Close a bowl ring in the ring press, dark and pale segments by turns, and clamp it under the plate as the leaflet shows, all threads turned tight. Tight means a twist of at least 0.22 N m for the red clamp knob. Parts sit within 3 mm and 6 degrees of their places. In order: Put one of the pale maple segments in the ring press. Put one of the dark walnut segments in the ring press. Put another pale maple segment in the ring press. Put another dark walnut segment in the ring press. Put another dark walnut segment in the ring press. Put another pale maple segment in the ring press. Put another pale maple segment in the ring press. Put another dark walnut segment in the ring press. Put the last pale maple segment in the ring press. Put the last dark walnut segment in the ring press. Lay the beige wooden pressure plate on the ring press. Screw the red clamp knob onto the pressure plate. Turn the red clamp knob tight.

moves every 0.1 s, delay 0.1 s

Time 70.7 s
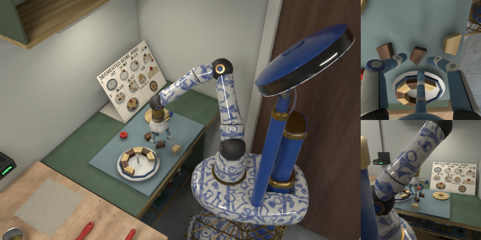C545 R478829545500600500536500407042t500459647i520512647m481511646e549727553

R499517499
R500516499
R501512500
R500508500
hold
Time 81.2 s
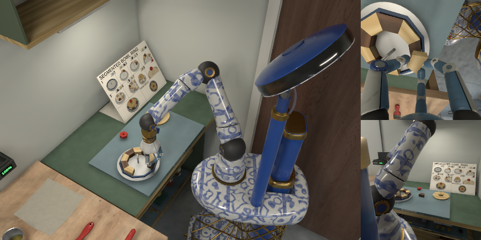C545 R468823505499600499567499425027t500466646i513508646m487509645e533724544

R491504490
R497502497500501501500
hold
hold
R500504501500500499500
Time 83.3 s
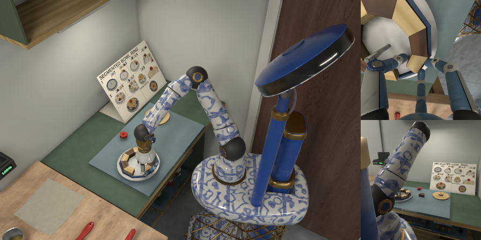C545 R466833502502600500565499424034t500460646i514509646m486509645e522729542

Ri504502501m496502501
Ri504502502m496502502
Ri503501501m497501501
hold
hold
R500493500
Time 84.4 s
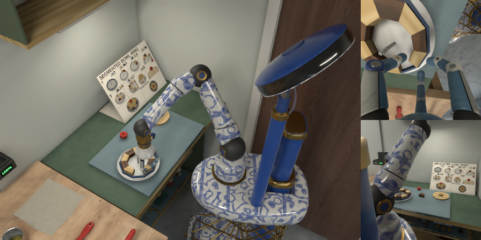C545 R466825503501600500566499424042t500459646i519511646m481511646e526726542

R498498554500496500500e519510524
R498500566500495500500e522513527
R499500573500494500500e522514527
R499501574501494501500e520516525
R498507570501494501500e514519522
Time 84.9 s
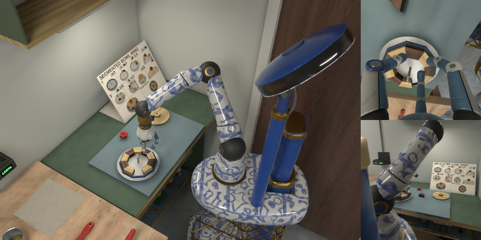C545 R465822531501600499571498430042t500459646i519511646m481511646e537730553

R498512562501495501500e509521520
R499514546501496500500
R500513529502497500500
R499509513
hold
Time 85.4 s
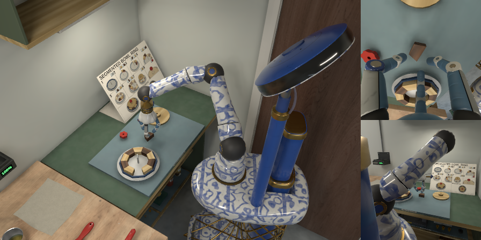C545 R464828559500600499577499436042t500459646i519511646m481511646e541740563

R500500500
hold
hold
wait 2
R499500499
hold
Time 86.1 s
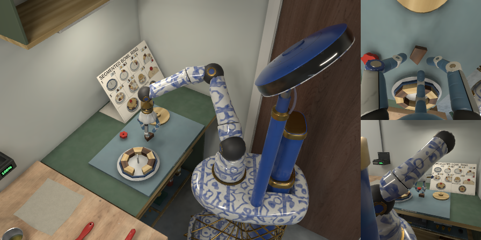C545 R464829560500600500577500436042t500459646i519511646m481511646e541740563

hold
hold
R501507501
R501514501500501500500
R501517500
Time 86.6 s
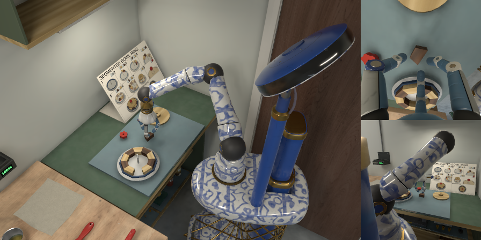C545 R464830559500600500577500436042t500459646i519511646m481511646e540740563

R501516500
R500513500
R500508500
R500503500
hold
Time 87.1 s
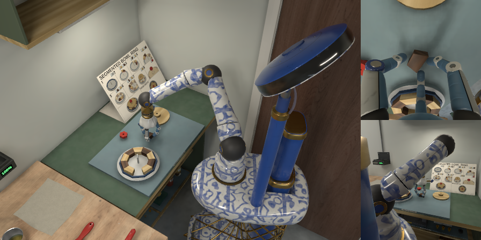C545 R464837560500600500577500436042t500459646i519511646m481511646e539743564

R500500500
hold
Rt500505500i498499500m502499500
Ri497498500m503498500
hold
Rt500504500i496498499m503498499
Ri496498499m504498499
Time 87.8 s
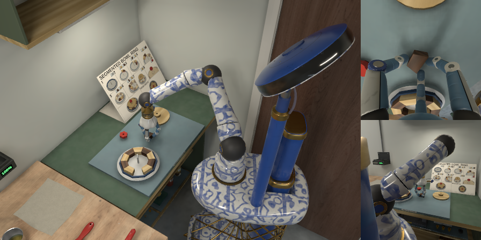C545 R464837560500600500577500436035t500463646i517510646m483510646e539743564

Ri496498499
Rt500503500i496497498m503498499
Rt500504500i496497498m503497499
hold
Rt500505500i498497499
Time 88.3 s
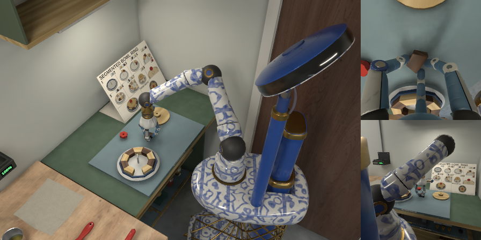C545 R464837560500600500577500436028t500465647i513508645m487508645e539743564

Ri499497500m501498500
Rt500506499i500498500m500498500
hold
R500499499
R499493493499502500500
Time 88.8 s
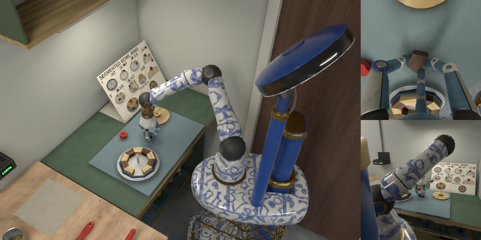C545 R464837560500600500577500436027t500466647i513508646m487508646e539743564

R497485483500506500500
R495471467500512500500e496480484
R492458453500517500500e494472476
R490453443500520500500e491468469
R489458437500522500500e487470464
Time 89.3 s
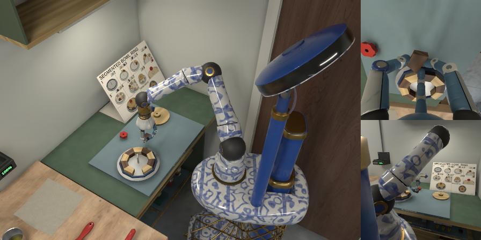C545 R462823544500600501563501422027t500466647i513508646m487508646e538735558

R489470433500523499500e482476464
R489483433500524499500
R489497434499523500500
R489508437499522500500
R491519447499519500500
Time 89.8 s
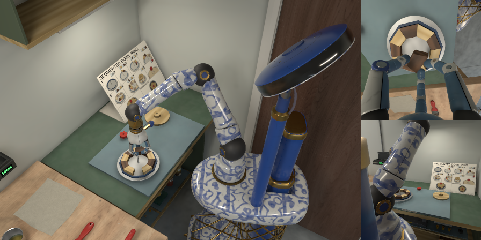C545 R456814510500600502527501404027t500466647i513508646m487508646e528723539

R493526458500515500500
R497524475500509500500
R499516489
R500508497499501501500
hold
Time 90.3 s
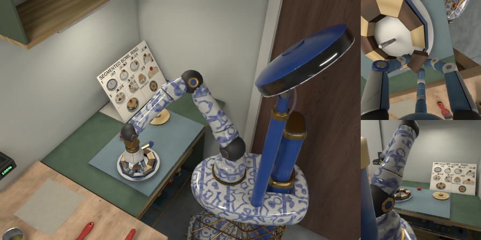C545 R454824495501600502508502400027t500466647i513508646m487508646e516725531

hold
R500499501
hold
hold
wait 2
Re499502504
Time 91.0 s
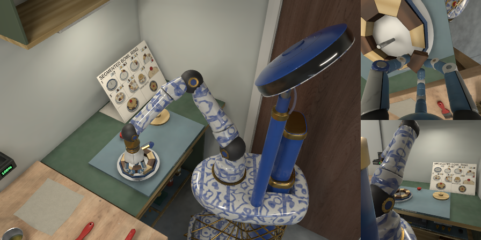C545 R454824495500600501508501400027t500466647i513508646m487508646e516725531

R500500501
hold
hold
R500500500
R500503500
R501505500
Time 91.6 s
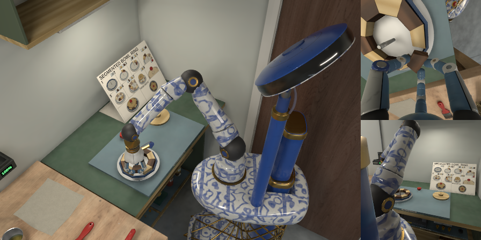C545 R454825495500600501508501400027t500466647i513508646m487508646e516726532

R501506500501499500500
R501505501
R500506501500500500500
R500506501
R500505501
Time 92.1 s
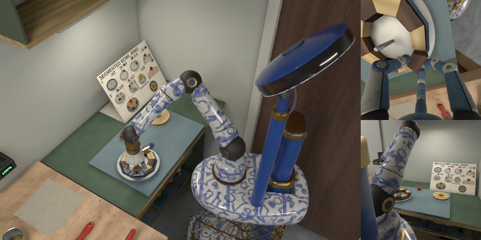C545 R454827496500600502508502400027t500466647i513508646m487508646e515726532

R500504502
R500502504
R500502505
R500503504
R500505501
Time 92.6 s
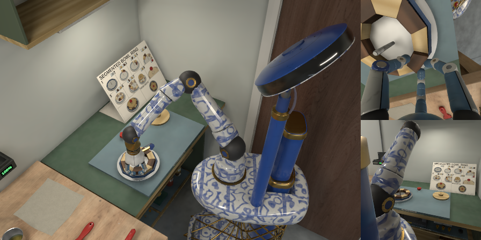C545 R454830497500600502508502400027t500466647i513508646m487508646e514727533

R499505500
R499505500
R500505500
R500504499
R500502498
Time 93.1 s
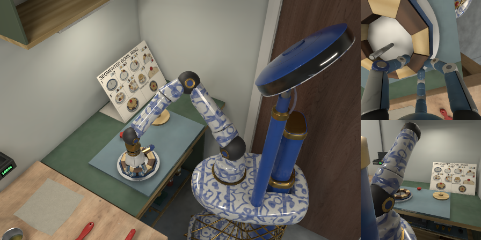C545 R454832497500600502508502400027t500466647i513509646m487509646e513728533

R500501498
hold
hold
Rt500496500i502501500m498501500
Rt500495500
Rt500495500
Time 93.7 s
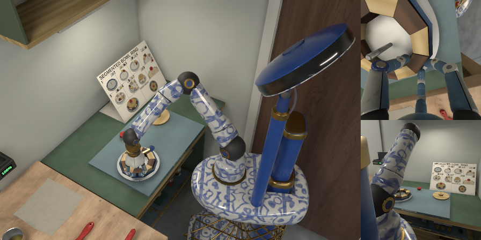C545 R454833497500600502508502400029t500464647i513509646m486509646e512729533

Rt500495500i502501500m498501500
Ri503501500m497501500
Rt500498499i504501500m497501500
Ri504502501m496502501
hold
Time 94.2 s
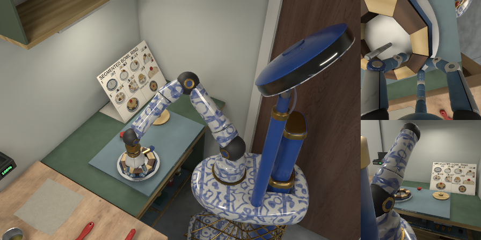C545 R454833497500600502508502400039t500458647i517510646m483510646e512729533

Ri502501501
Rm499500500
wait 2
R500493500t500504500i513507500m487507500
R500484500t500503500i514508500m486508500
R501472502t500502500i512507500
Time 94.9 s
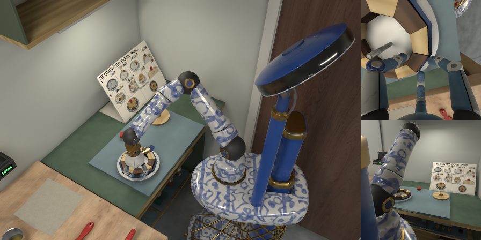C545 R454831497500600502508502400049t500460647i525514647m475514647e513728533

R501464506
R503466518
R505475531e523493511
R508486547
R510495558
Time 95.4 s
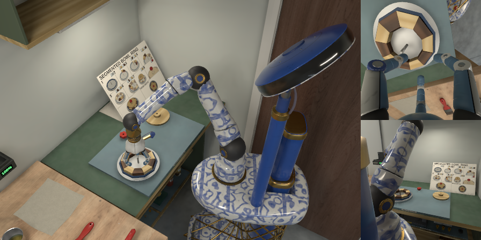C545 R455816506500600502508502400062t500461647i533519647m467519647e523722534

R511500564
R511501565
R511500565500500500500e521508523
R511500565e519510524
R511500565e517511522
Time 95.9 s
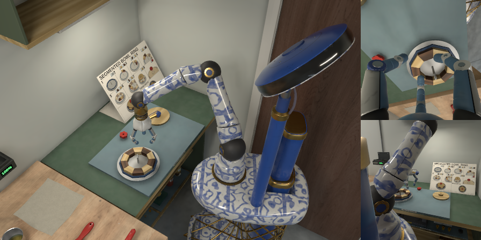C545 R461816539500600501508501400062t500461647i533520647m467519647e535724545

R511500565
R511500564500500500500
R511501565
R511505565
R510511564e504524521
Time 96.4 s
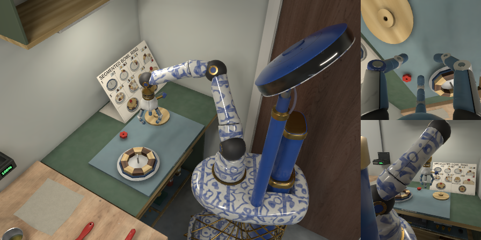C545 R467816573500600500509500400062t500461647i533520647m467519647e543731556

R510520560e501529523
R509527553
R506524539
R503517524
R501508510
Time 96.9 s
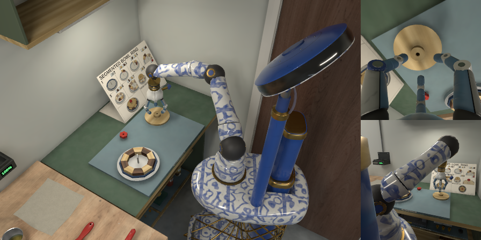C545 R471826599500600499509499400062t500461647i533520647m467519647e543744566

R500503503
hold
R499500499500500500500
hold
R500501500t500503500i497498500m502499500
R500507502t500505500i495497500m504498500
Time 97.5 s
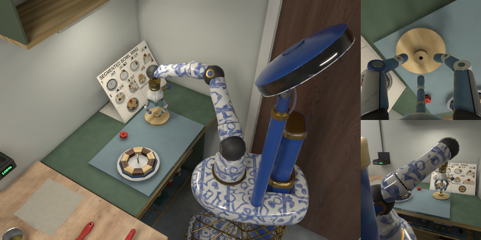C545 R471828601500600500509500400062t500461647i533520647m467519647e542746567

R501513502
R500517502t500504500i496498500m504498500
R500517501t500503499i496497499m504498499
R500513500t500502500i499499500m502499500
R500508500t500502500i497498499m503498499
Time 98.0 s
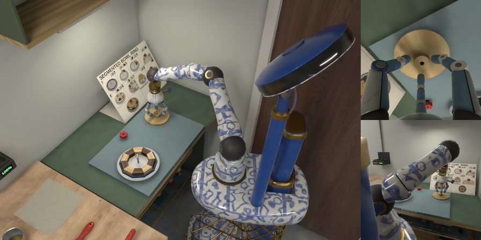C545 R471834602500600500509500400049t500467646i528516647m471517646e542749569

R500503500t500505499i493496498m507496498
Rt500500501i501501500m500500501
Rm498501501
Rt500497501i504503501
Rt500503500i498499501m502499500
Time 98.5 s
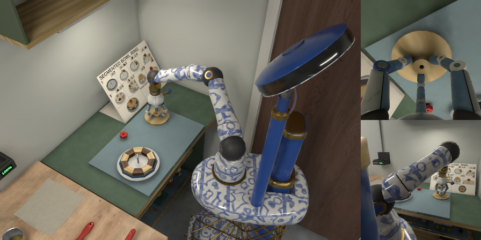C545 R471837602500600500509500400045t500469647i526515646m474515646e541750569

Rt500506499m504498500
Rt500506500i496497500
Rt500505500i495497500m504498500
Rt500505500i495497500m504497500
Rt500505500i499500500m504497500
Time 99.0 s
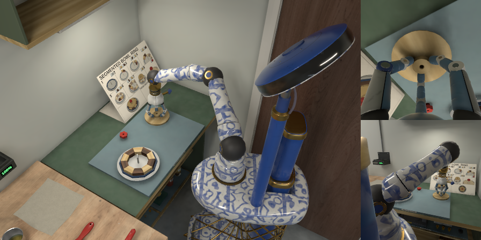C545 R471837602500600500509500400037t500475647i524514647m477513647e541750569

Rt500505498i493496497m505497498
Rt500509496i487492494m511494495
R500499498m512493494
R498493492
R496485483m511494495
R493470468
R490458454t500510496i486493494e503470481
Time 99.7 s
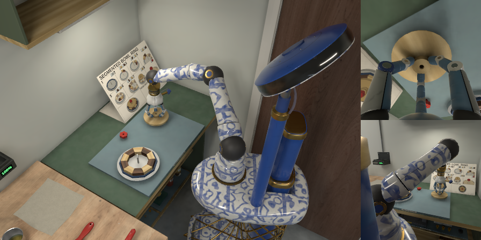C545 R470833597500600500509500400034t500476647i523513647m479513646e542747568

R487455442t500511495i485492493m513493494e502467477
R486460437t500512495i483491492m515492493e498469475
R485473434t500512495i483490492m515491493e494474476
R485486433e490481478
R485494433e487486480
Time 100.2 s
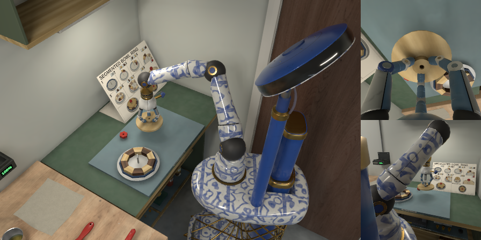C545 R463814566500600501509501400033t500477646i522513647m479513646e541731556

R485498434e484489481
R485499434e481491482
R485499435e480492481
R486499439e480495482
R488499445e481497483
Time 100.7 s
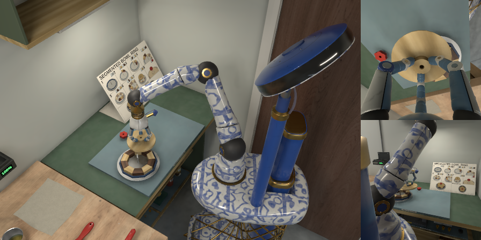C545 R456814532500600501509501400033t500477646i522513647m479513646e533725545

R491500460e486499488
R495499475499500501500e491499493
R498499489
hold
R500500500
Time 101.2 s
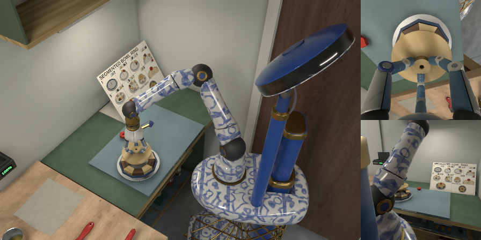C545 R453813517499600500508500400033t500477646i522513647m479513646e526724539

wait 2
R500501500
R500504499500500499500
R500505499
R500505500
R500505500
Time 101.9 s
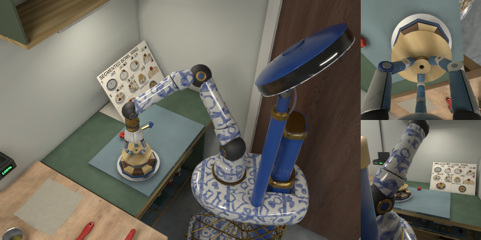C545 R452815517500600500508500400033t500477646i522513647m479513646e525725540

R500505500
R500505500
R500506500
R500506500
R500505500
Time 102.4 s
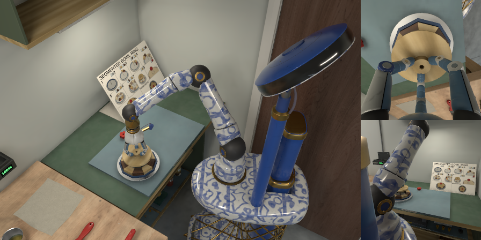C545 R452818517500600500508500400033t500477646i522513647m479513646e524726540

R500505500
R500505500
R500506500
R500506500i483491492m516491492
R500505500
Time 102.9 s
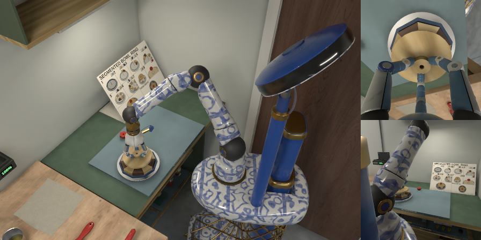C545 R452821517500600500508500400033t500477646i522513647m479513646e523726541

R500505500
R500505500
R500506500
R500505500
R500505500
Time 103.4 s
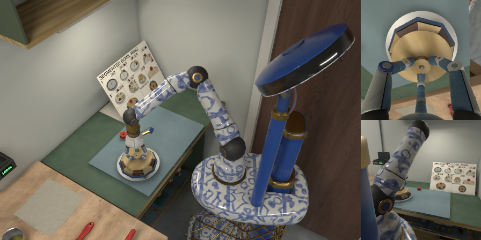C545 R452824517500600500508500400033t500477646i522513647m479513646e522728541

R500504500
R500503500
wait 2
Rt500507497i489494496m510495496
Rt500501500i498499500m502499500
Rt500499500i501500500m499500500
Rt500499500i501501500m499501500
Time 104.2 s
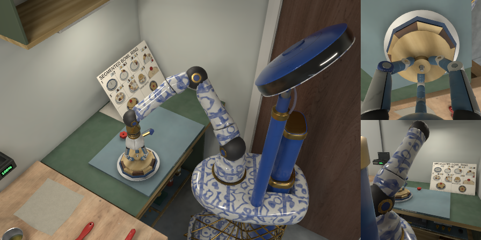C545 R452826517500600500508500400037t500475647i524514647m477513647e521728541

Rt500498500i501501500m499501500
Rt500498500i502501500m498501500
Rt500492500i506503500m494503500
hold
Ri503502500
hold
R500497500
